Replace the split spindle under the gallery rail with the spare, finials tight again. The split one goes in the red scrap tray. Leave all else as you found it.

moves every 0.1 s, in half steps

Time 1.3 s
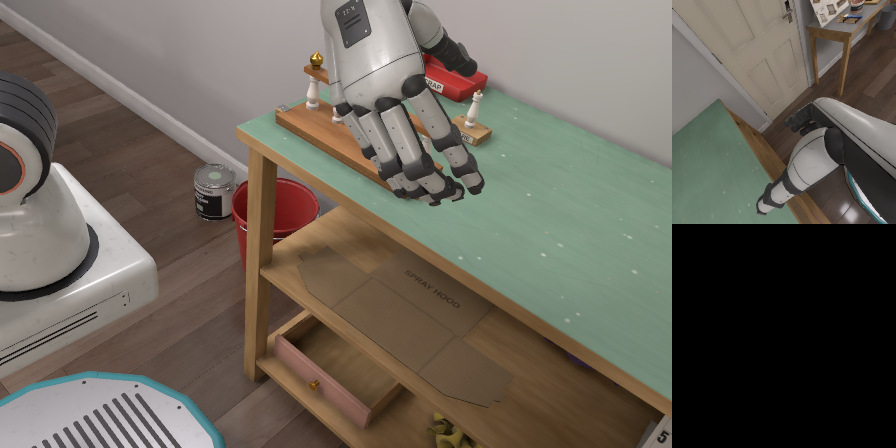C540 R541582392576563518492536407136t521485675i530648677m506649678r482650673l460647646e393516390

hold
hold
Ri501500500m501500500r500485502l500497502
Ri503500500m502500500r501441491l502469509
Rm503500500r502416458l509424494
Ri503501500r503429424l511414454
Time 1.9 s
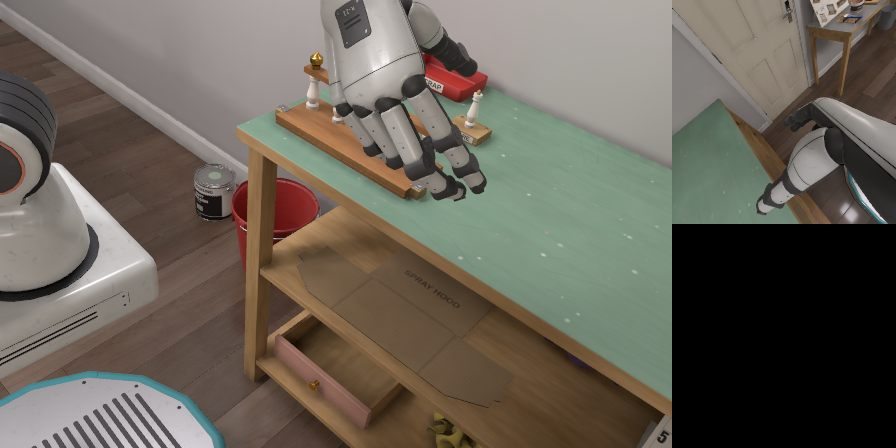C540 R541582392576563518492536407136t521485675i532648677m508649678r483589661l464609655e393516390

Rr501468434l507445436
Rr501494465l501486451
Rl499502478
Ri500499500r501500497l501501492
R502504510500498502500t500506502i500494501m500494500l501500495
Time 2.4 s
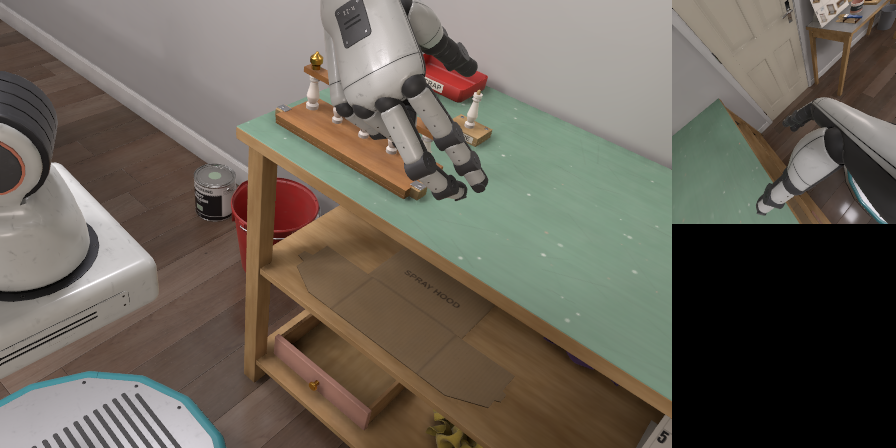C540 R541582392575563518492536407136t521484675i534645678m509649678r486556594l469555586e393516390

R504508526498492504500t500511502i500489501m500488500
R507516546494484506500t500511501i500493499m500488500
R511522564490476512500t500511500i500496498m500488500
R515528584482462520500t500509499i500494498m500488500
R519532602474448526500t500510500i500489500m500488500
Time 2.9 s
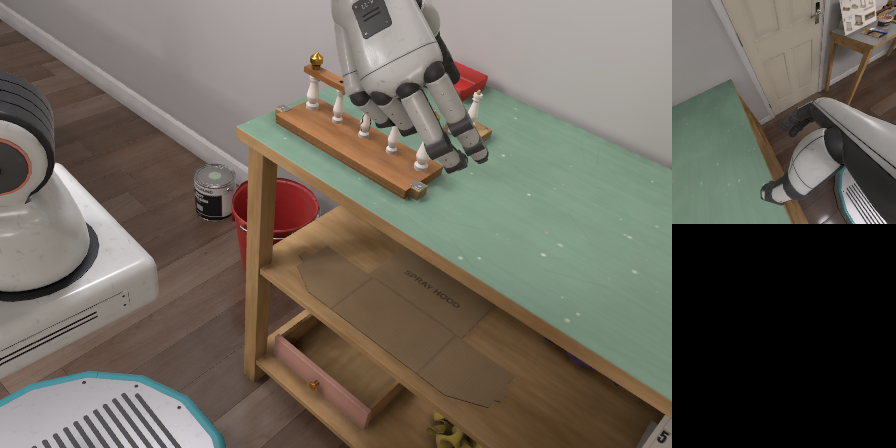C540 R543588410561575526511524404107t522502677i533631678m509629678r486557593l469555585e400515390

R520536612470442528500t500511500i500488500m500488500
R522540622466438530500t500512500i500487500m500488500
R524540624466436528500t500511500i500488500m500488500
R524542626468436526500t500510500i500488500m500488500
R522542626470436526500t500510500i500488500m500489500
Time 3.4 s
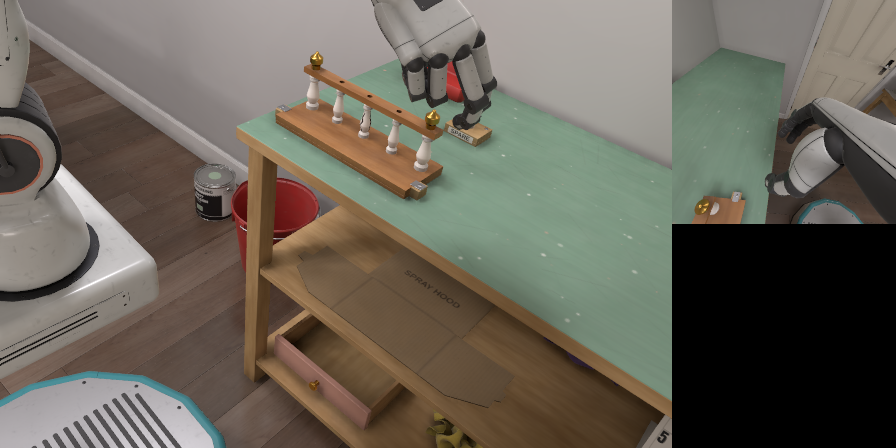C540 R547601444523595521560503420071t522519677i534611678m509610678r486557593l469555585e421515400

R520544630468436524500t500510500i500495500m500495500
R520540624470440520500t500501500i500499500m501500500
R516538614476446516500t501512498i499492499m500492498r500501498l501500498
R513532598482456512500t500501500i500498500m500498500r500501500l501500500
R511526576490472506500t500507499i500496499m500496499
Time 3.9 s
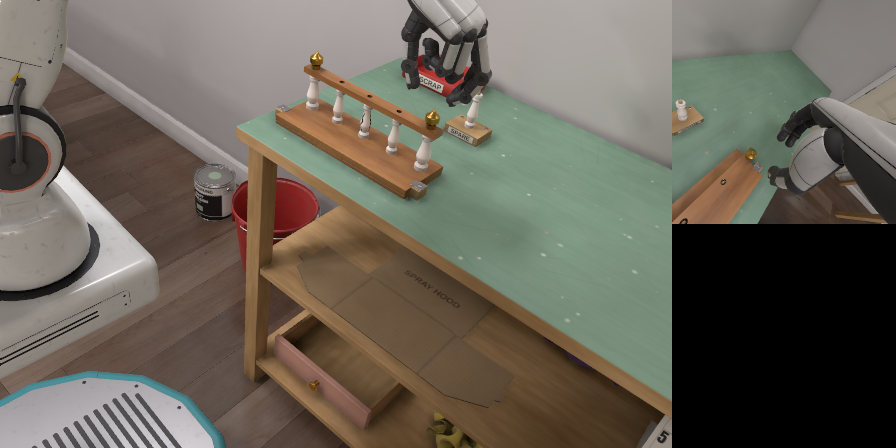C540 R551612474500600500590500457052t522529676i533603678m509603677r486557593l470555584e440522417

R507518554496482502500t499498501i501503501m500503501
R504510532r500500501
R502504516504496498500
hold
R500498500
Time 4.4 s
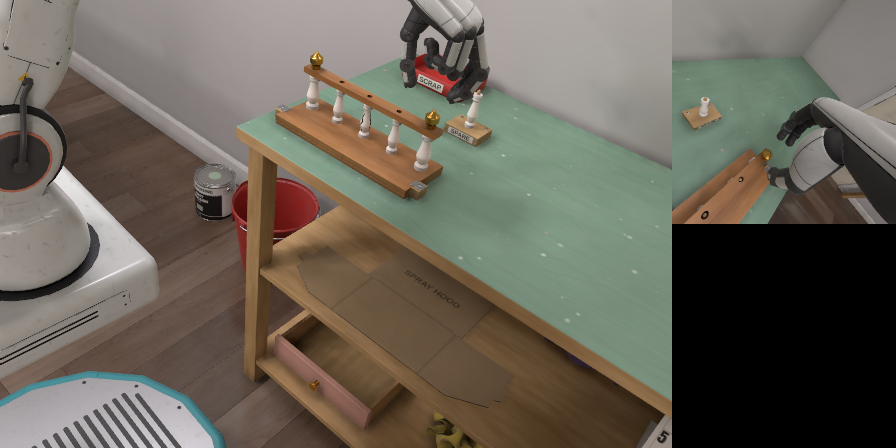C540 R552615481500600500593500463056t521528677i534605679m509605678r486557594l470555585e444525422

hold
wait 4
R498496496
hold
hold
hold
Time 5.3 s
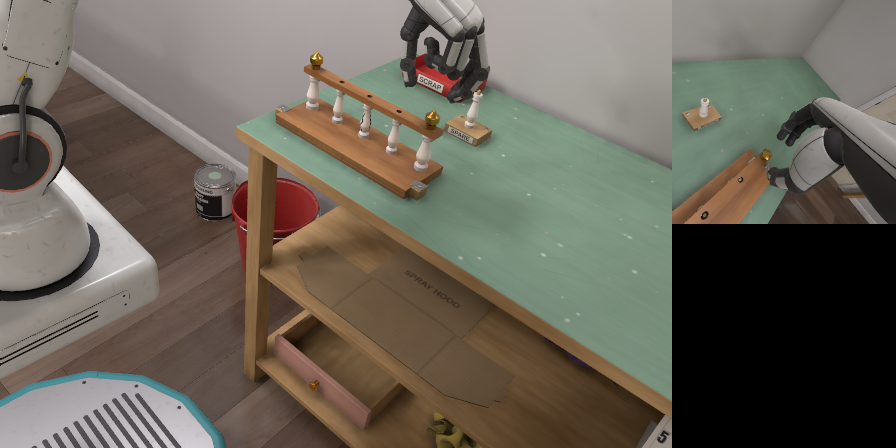C540 R552614480500600500593500463056t521528677i534605679m509605678r486557594l470555585e443524422

R502514498t500504500i500495500m500497500
R506530498t500506500i500493500m500495500
R508538498i500493500m500495500
R508532500t500505500i500493500m500495500
R506528498t500504500i500493500m500495500
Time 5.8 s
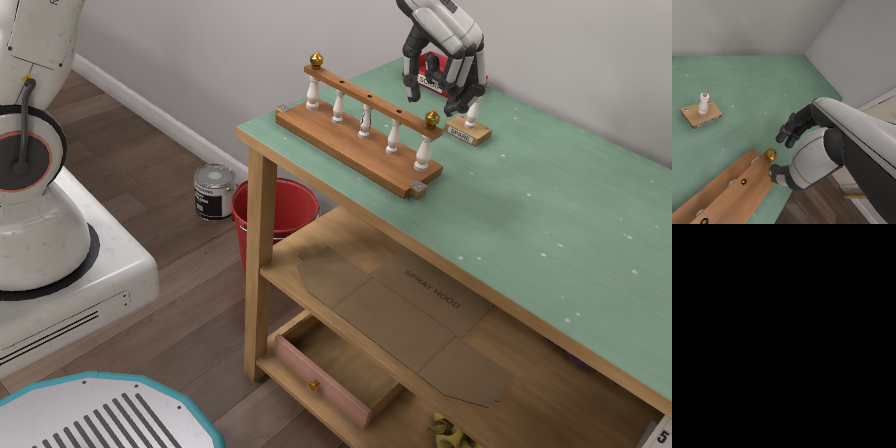C540 R553622481500600500593500463043t522534677i534597679m509599678r486557594l470555585e446526424

R506524498t500504500i500493500m500495500
R504522498t500505500i500493500m500495500
R502518498t500505500i500493499m500495500
R500514498t500505500i500493499m500495500
R500512498t500505500i500494500m500495500
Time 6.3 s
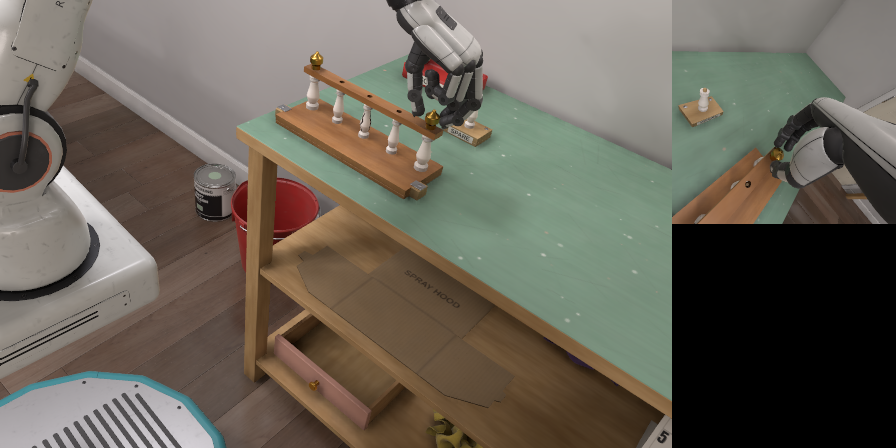C540 R555627481500600500593500463028t522540677i534587678m509592678r486557594l470555585e448528425

R498508498t500505500i499500500m500495500
R498504498t499505500i499501500m500495500
Rt499500500m500495500
Rm500495500
Rm500495500
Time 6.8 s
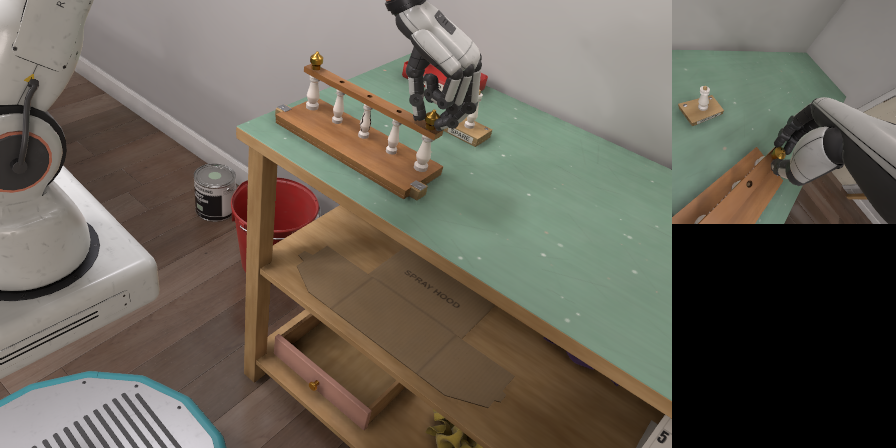C540 R555629481500600500593500463020t521544677i533587678m509583678r486557594l470555585e448528425

Rt501510498i500495499m500497499r500500499
Rt502523493i499489496m500492495r500500496l500501497
Rt503533489i498485495m499487493l501500496
Rt503531489i497485495r500500496l501501496
Ri497485495r500500496l501501496
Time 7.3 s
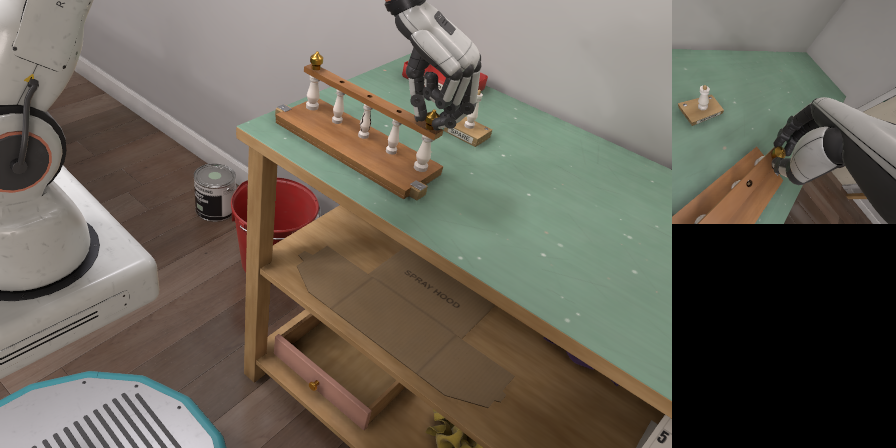C540 R554629481500600500593500463014t521548677i534585678m508581677r486557589l470556580e448528425

R500498500500498500500t504536486i496481493m499486493r500500496
R500498498500492500500t505540483i496479492m499484492r500501496l500501497
R500498498500482500500t505542482i496478491m500483491r500501496l500501497
R500498498500468500500m500484492r500501496l500501497
R500498500500456500500t505541482r499501496l500501497
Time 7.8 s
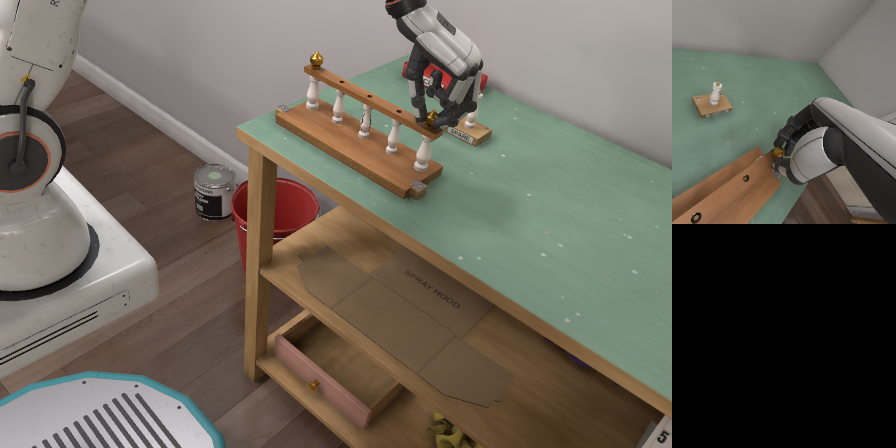C540 R554629480500600499598500481013t521548676i534585678m509580677r486558583l470558575e447526423

R500498500502448500500
R500498500502446500500r499502498l500501498
R500498500502452500500
R498498502502460500500
R498498502502464500500r500502498l500500499
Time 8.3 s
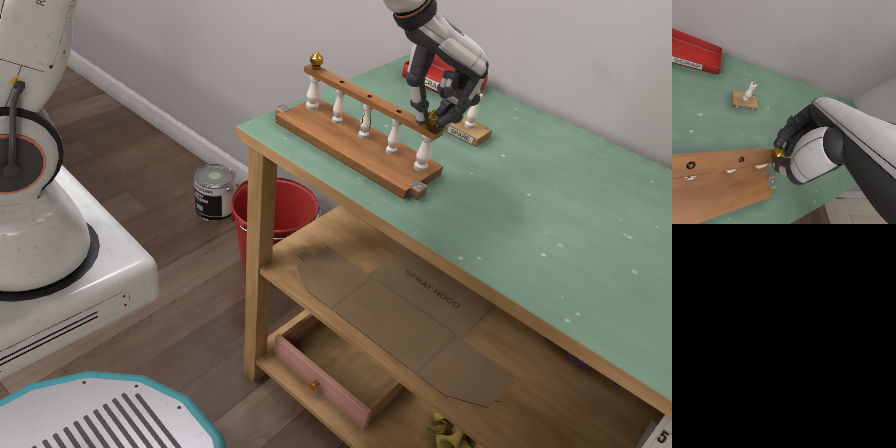C540 R555629480500600499597500526013t521548676i534585678m508580677r485560580l469559573e445523416

R498498502502470500500
R498498502502474500500
R498498502502478502500
R498498502502482502500
R498498502502488502500
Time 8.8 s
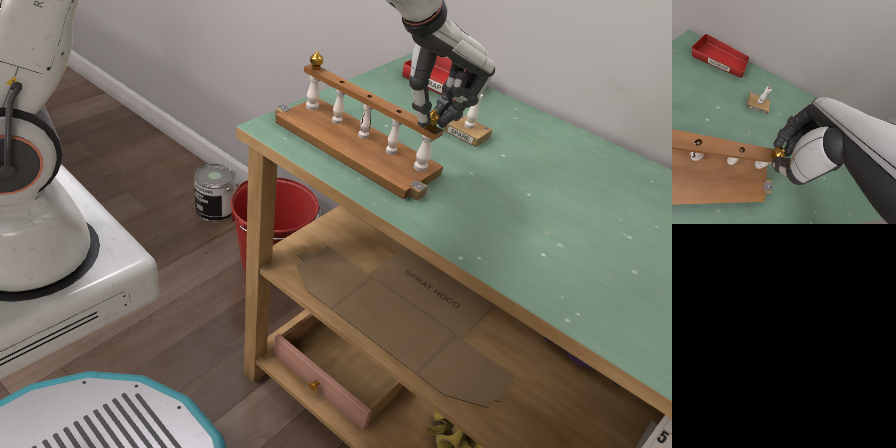C540 R555629480500600499589500545013t521548676i534585678m508580677r486561579l468559572e446523414

R496498504502494500500
hold
Rt506541482i496478491m500485493
hold
Rt504532488i496483494m500489495
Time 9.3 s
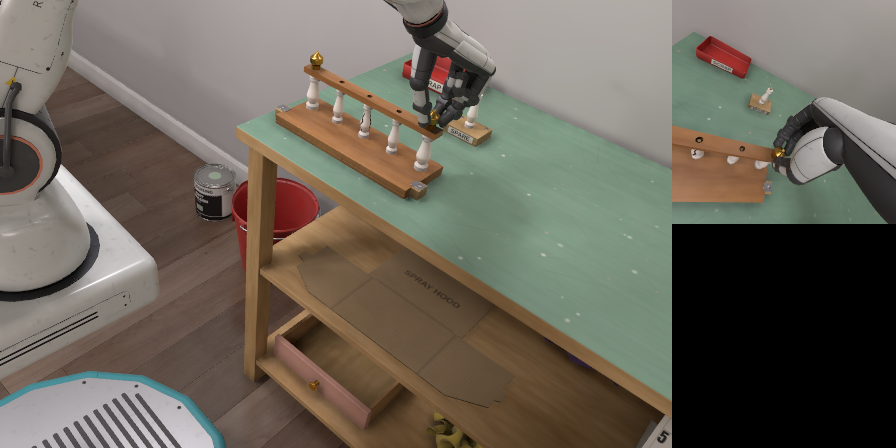C540 R555629480501600500588499548013t521548676i535584678m509580677r486561579l468559572e446523413

R496500504t501511497i498494498m499496498
R498502504t500499500i499501500m499500500
R500502506t500499500i500501500m500501500
R504502506t501499500i500502500m500502500
R506502508t501500499i500503500m500503500
R510500506t502498499i500506500m500507500r500499502l500499502
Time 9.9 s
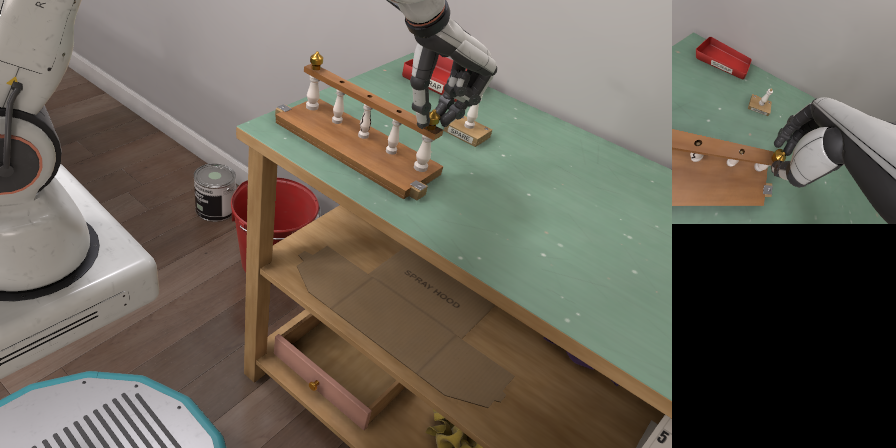C540 R556629481501600500588500548021t519541677i534586678m508582677r486561579l468559572e447524414

R518500502t503496499i500509500m500512501
R526500496i500506500m501510501r500497509l501497507
R526500496t503503498r500498505l501499504
R524500500t501508498i500501500m501502500r500498509l502498508
R520500508t501513498m500501500r500499507l501499506
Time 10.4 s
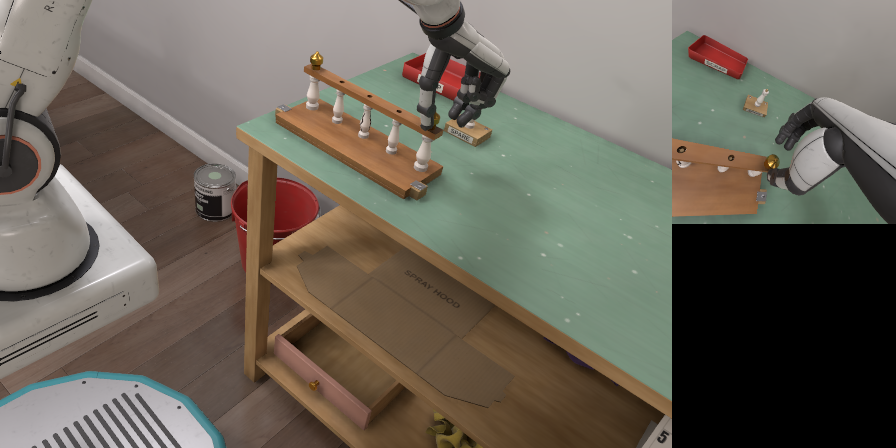C540 R561629481500600500588500548047t521526677i534595678m509594678r486558586l469557578e451526416

R518498516t502517498
R510498524t505520498r500500503l501500502
R500498528t510520498l501500501
R486498526t513515499
R476500520t513506500
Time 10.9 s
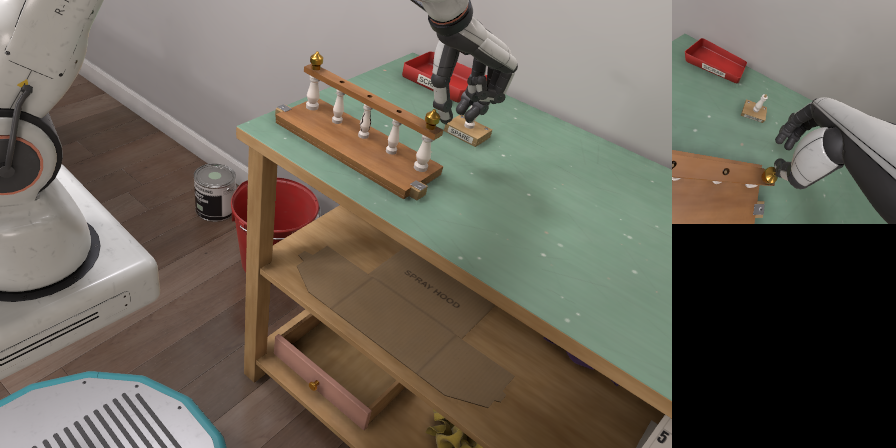C540 R564629486501600500587499549024t519550674i534595678m509595678r486557594l470555584e453528418

R472502508t509497501
R474500498t504493502
R478500490t500490502
R482500484t497488503
R490500478500500502500t494486503
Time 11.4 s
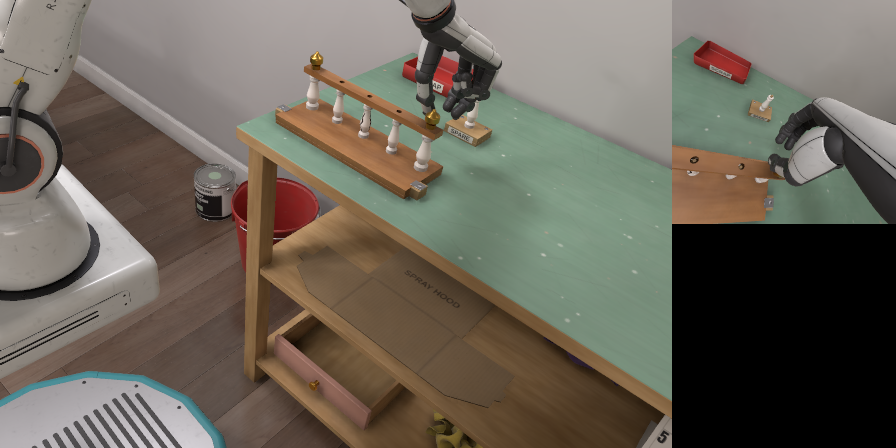C540 R558629486501600500588499548027t531547675i534595678m509595678r486557594l470555584e449525417

R498500474t492487503
R508502474t489489502
R516500478t486494500
R522498488t488501499
R524498498t492507498
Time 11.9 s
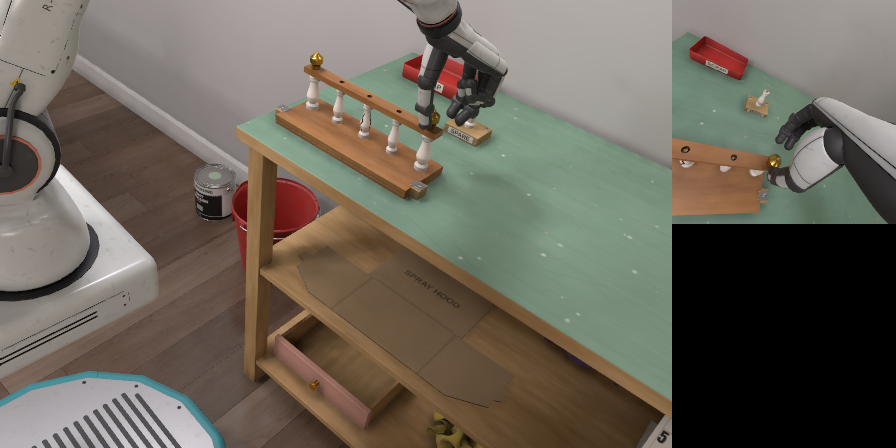C540 R561629481500600500588500548046t519527678i534595678m509595678r486557594l470555584e450526415

R520498508t497509498
R516498514t501511499
R506498520t505511499
R498496524t508511499
R488496524t512509500
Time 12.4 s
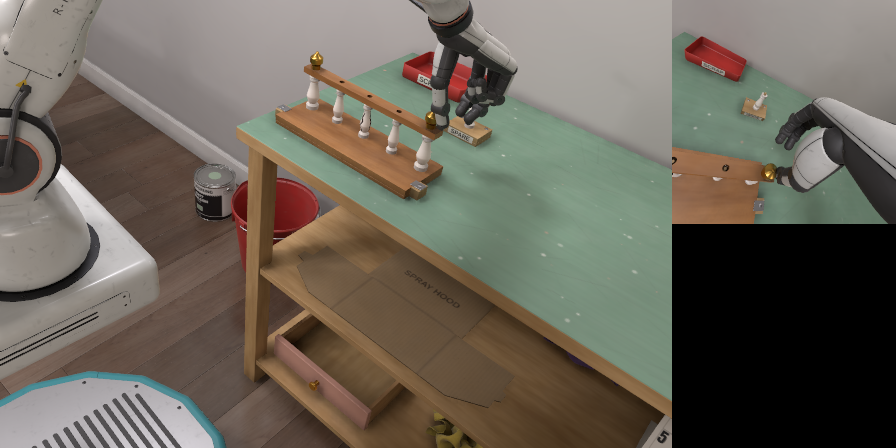C540 R565629484500600500588500548037t508537675i534595678m509595678r486557594l470555584e454528417

R480498522t516506500
R472500514t518500502
R470504502t516492503
R474504490t509487503
R480504482t502485503
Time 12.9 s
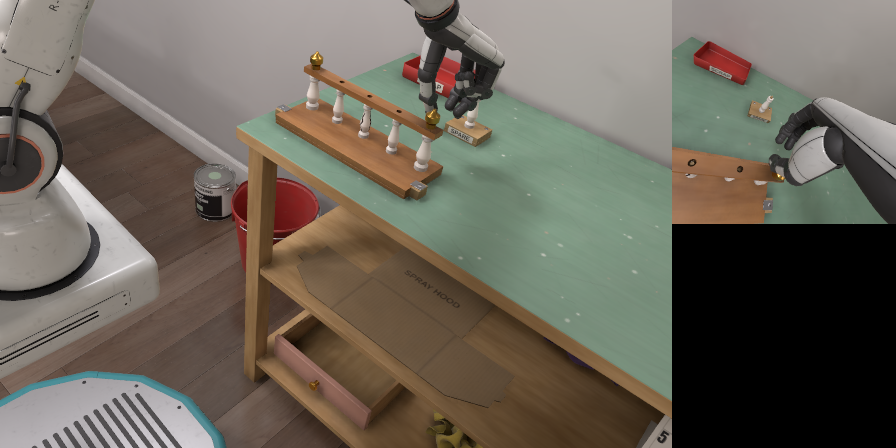C540 R559629487500600500588500548027t531547675i534595678m509595678r486557594l470555584e450526417

R490500478t497487502
R498498476t494490502
R508500478t492494501
R516498482t491499500
R522498490t491504499
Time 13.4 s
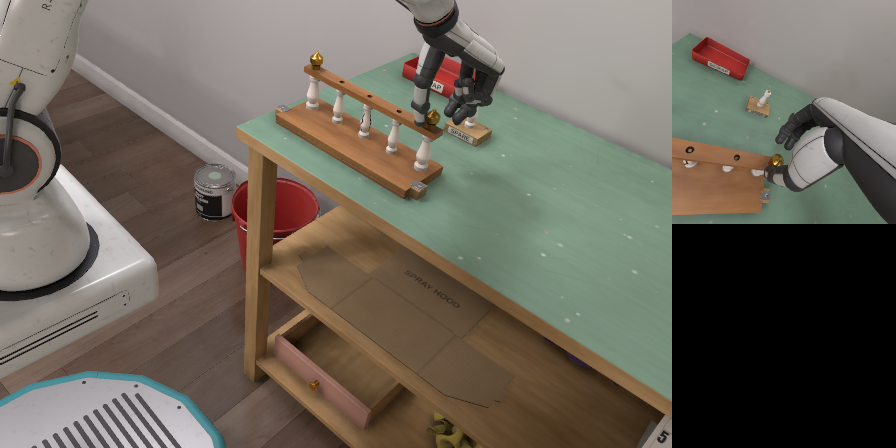C540 R559629482500600500588500548046t526527678i534595678m509595678r486557594l470555584e450525415

R522498498t492508499
R520498508t494512498
R518496516t499515498
R510496522t504517498
R502496524t508516498
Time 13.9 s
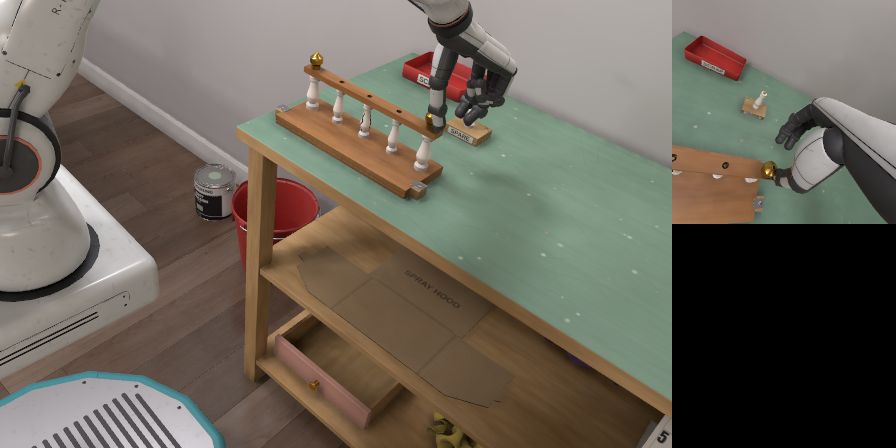C540 R564629483500600500588500548041t510533676i534595678m509595678r486557594l470555584e453528417

R496496518t512514499
Rt515508500
Rt513500501
Rt510494502
Rt506491502
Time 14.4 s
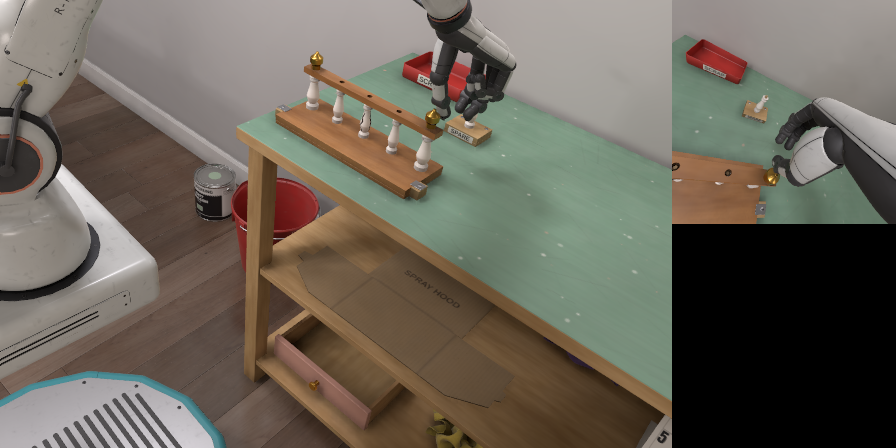C540 R564628486500600500588500548024t524550674i534595678m509595678r486557594l470555584e453528418

Rt504489502
Rt501487503
Rt500485503
Rt498483503
R488502502t497481503
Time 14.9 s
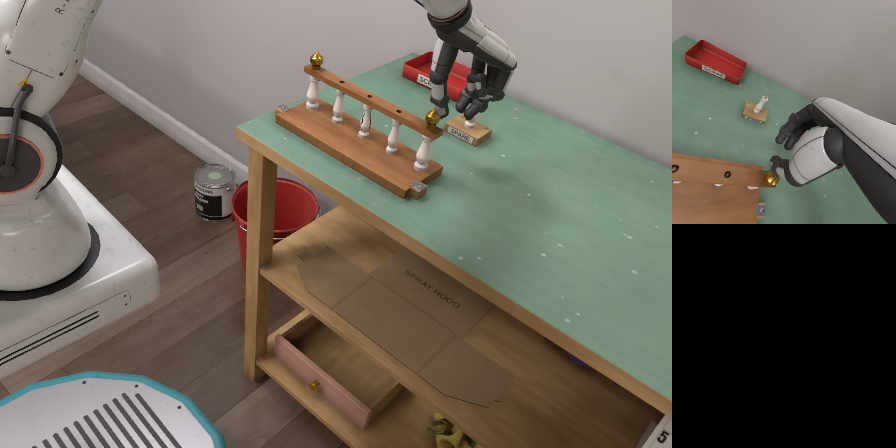C540 R565628486500600500588500548026t526547675i534595678m509595678r486557594l470555584e453528418

R480502506t496480503
R474504504t496478503
R472504498t495477503
R474506488t493475503
R478506480t490479502
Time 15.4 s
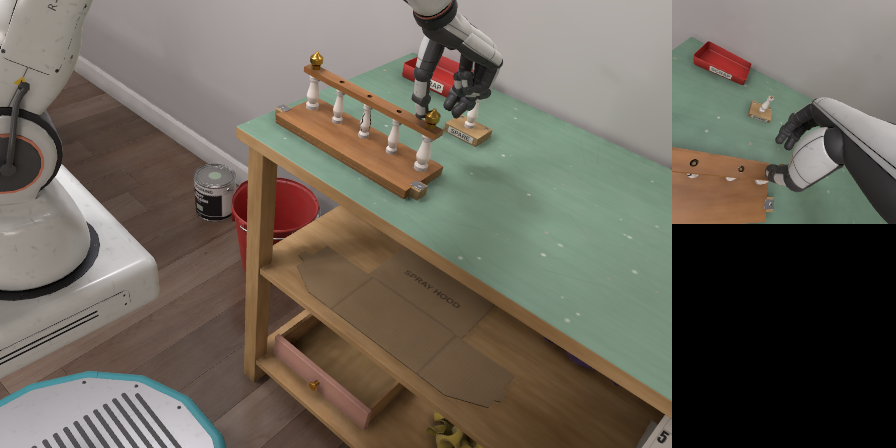C540 R559629487500600500588500548048t524526678i534595678m509595678r486557594l470555584e450526417

R490500476t490490500
R498496478t497505500
R504500480t502514499
R510500484t503515499
R516498490
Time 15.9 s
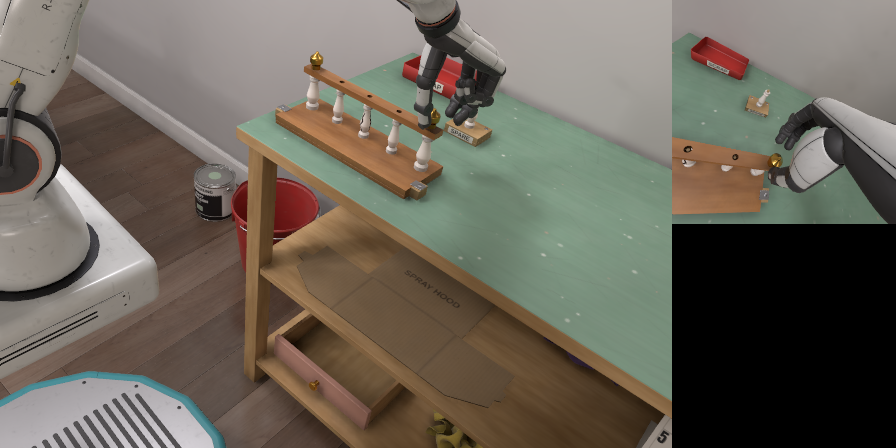C540 R560629482500600500588500548045t521529678i534595678m509595678r486557594l470555584e449525415

R522496498t501511499
R522496506t501513498
R520496514t503516498
R510498522t506517497
R502496528t510516498
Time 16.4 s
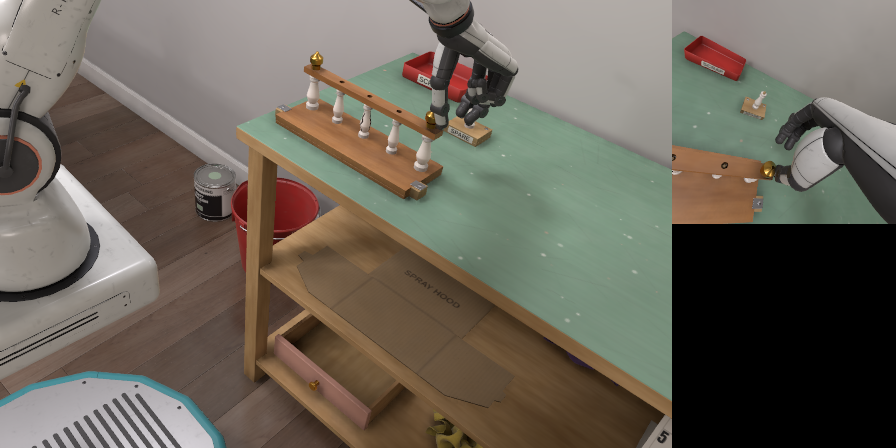C540 R565629483500600500588500548034t513539675i534595678m509595678r486557594l470555584e453527417

R490496528t512512498
R480498524t514504500
R474502512t510496501
R474500502t505492502
R478498492t501489503
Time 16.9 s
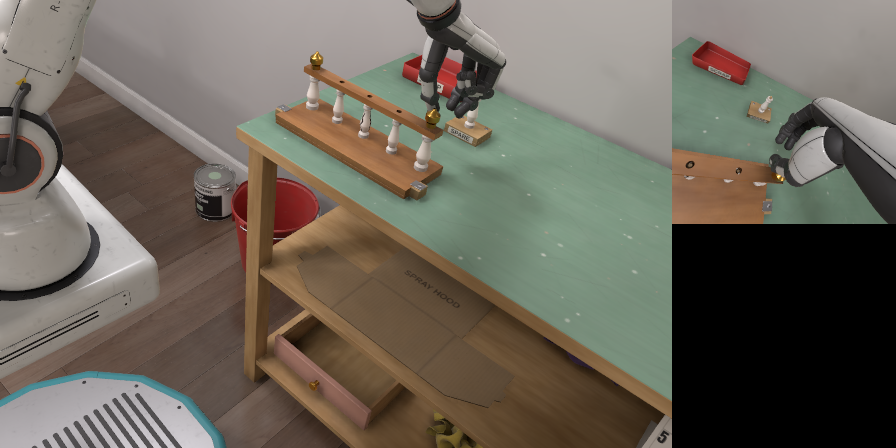C540 R560628488500600500588500548025t529548674i534595678m509595678r486557594l470555584e451527418

R482500486t497488503
R488500480t494488503
R494500476t492489502
R506500474t490491501
R514500476t488495500
